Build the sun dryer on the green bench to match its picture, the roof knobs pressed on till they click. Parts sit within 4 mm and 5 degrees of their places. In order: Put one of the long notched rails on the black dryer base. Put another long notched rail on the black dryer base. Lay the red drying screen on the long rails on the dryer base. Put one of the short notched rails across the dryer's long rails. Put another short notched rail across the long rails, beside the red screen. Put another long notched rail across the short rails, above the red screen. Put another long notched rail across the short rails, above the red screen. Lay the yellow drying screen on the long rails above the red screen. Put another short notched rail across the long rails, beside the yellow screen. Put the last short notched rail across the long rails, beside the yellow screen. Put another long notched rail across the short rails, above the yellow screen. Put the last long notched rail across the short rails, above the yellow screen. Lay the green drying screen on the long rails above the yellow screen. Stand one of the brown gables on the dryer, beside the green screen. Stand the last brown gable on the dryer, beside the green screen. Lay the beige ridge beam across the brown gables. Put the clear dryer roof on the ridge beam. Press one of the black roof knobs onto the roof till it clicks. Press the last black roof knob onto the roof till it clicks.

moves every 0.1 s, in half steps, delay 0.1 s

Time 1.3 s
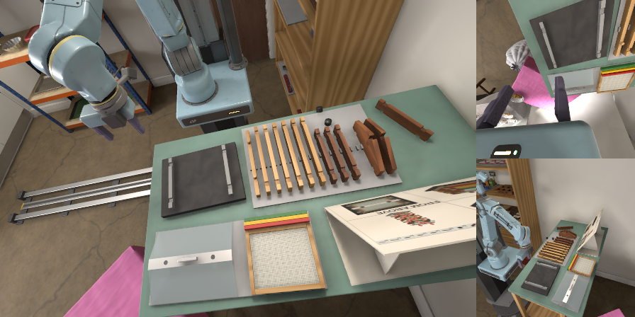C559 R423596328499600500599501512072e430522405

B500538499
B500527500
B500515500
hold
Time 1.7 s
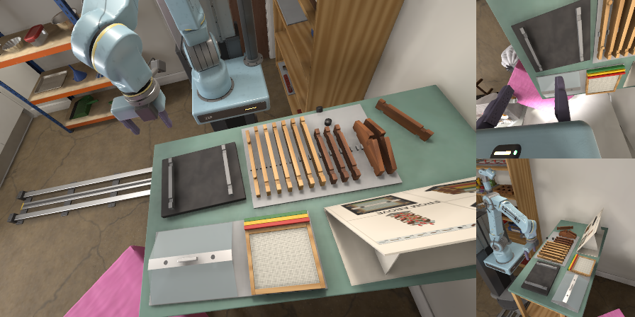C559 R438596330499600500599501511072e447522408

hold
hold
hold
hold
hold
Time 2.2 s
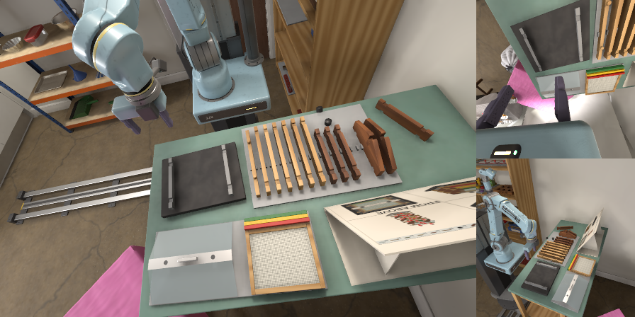C559 R438596330499600500599501511072e448522408

R506488500500500500460
R516486501500500500460
R543520504500500500460
R568562506500500500460
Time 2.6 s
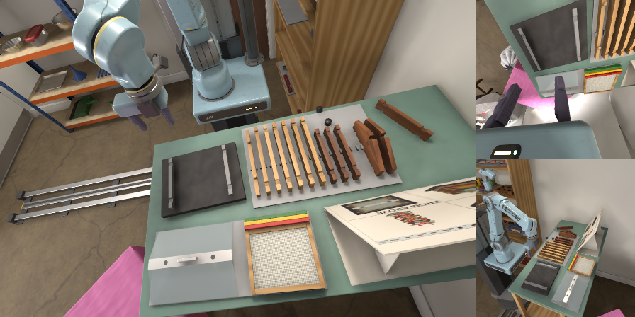C559 R441595330499600499599501511052e448521408

R582586505
R584590507
R582592508
R582596508
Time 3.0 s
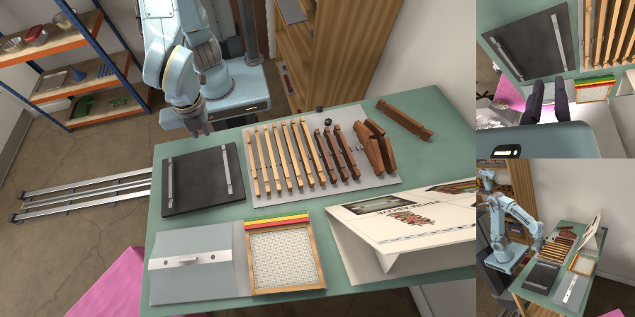C559 R459613331499600500599501512018e453523404

R581598507499498499500
R579596505
R571588506
R557576503
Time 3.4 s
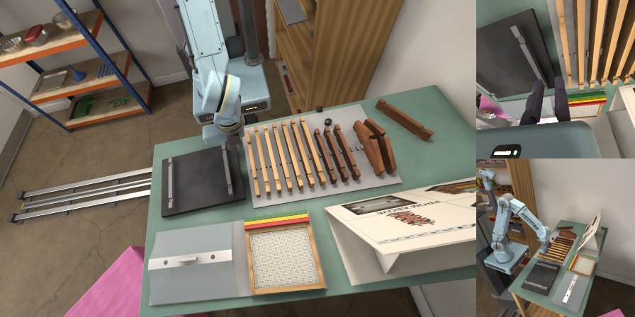C559 R476635333500600499599500513018e463528394

R537556504
R520534502
R510518501
R503508500
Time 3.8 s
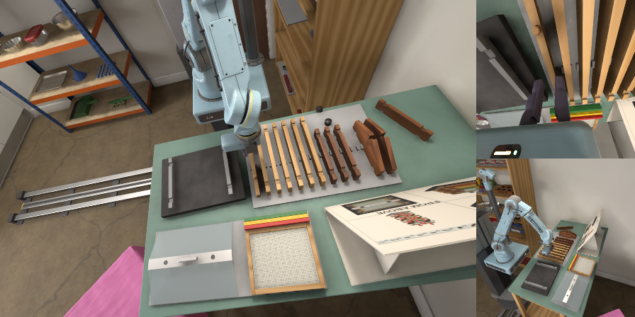C559 R484646334500600499599500512018e470533387

R500504500
hold
hold
hold
R521510501
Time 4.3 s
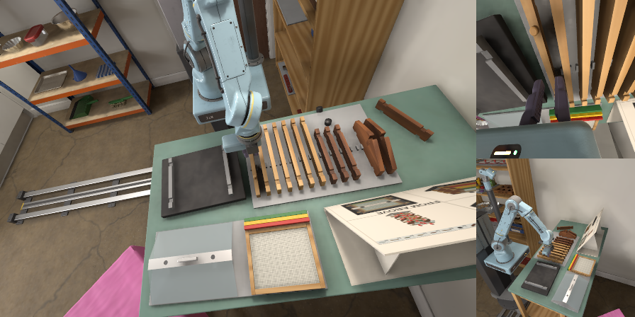C559 R484647334500600499599500513018e471534386

R541518503
R537518504
R519516504
R506520500
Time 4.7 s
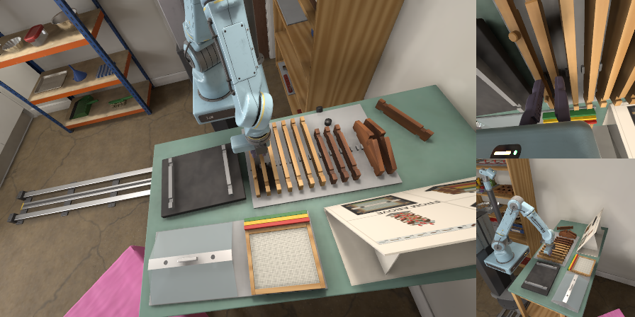C559 R490649334500600499599500513018e475536385

R501524499
R497522500
R494516500499500501481
R496508499
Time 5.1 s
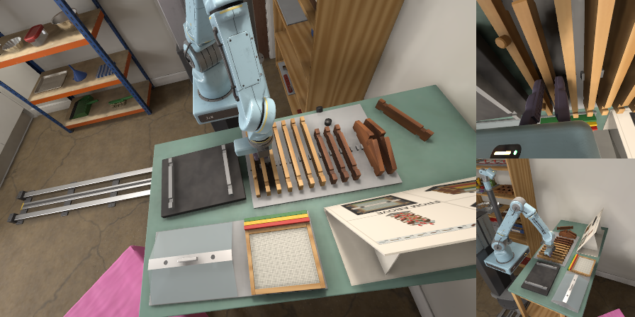C559 R491654334500600499599500513018e476538382

R499504499500500500500
hold
R500498500
R500484500
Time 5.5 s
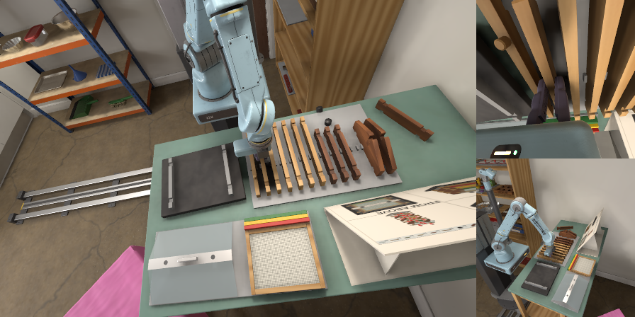C559 R490655334500600498599500513011e477538382

R499464499500496500500
R491440495500480500500
R481424491500464500500
R467430486500452500500
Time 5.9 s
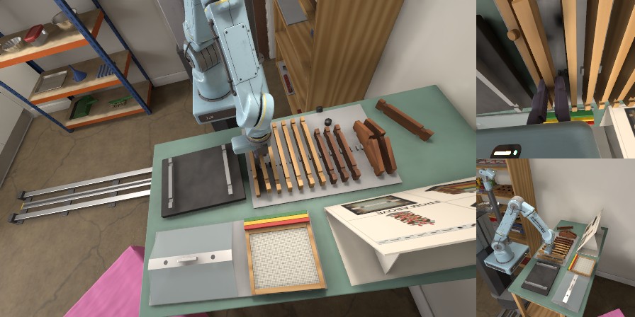C559 R489648334500600499598501519011e473535386

R457444479500446500500
R447462472501444501500
R441474470500444500500
R435484467500444500500
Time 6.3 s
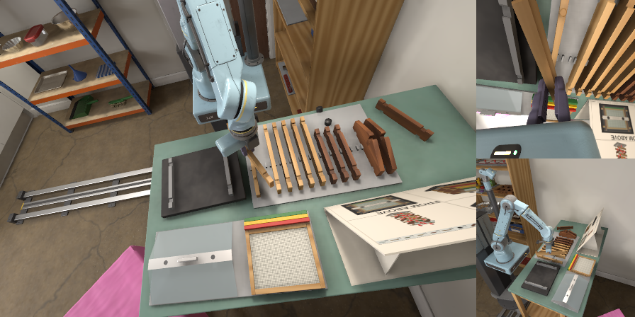C559 R480635329500600499583501555011e463530389

R432492467499444501500
R431500466499444501500
R434506466500444500500
R434510466500444500500e468512473
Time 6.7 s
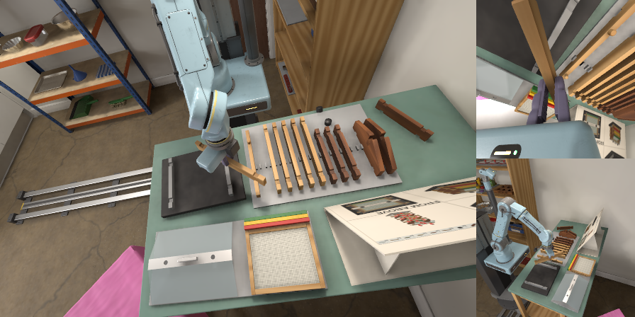C559 R466633322499600499553502585011e454531385

R432514467500444500500
R435518467500442500500
R435522467499444501500
R439524471499452501500
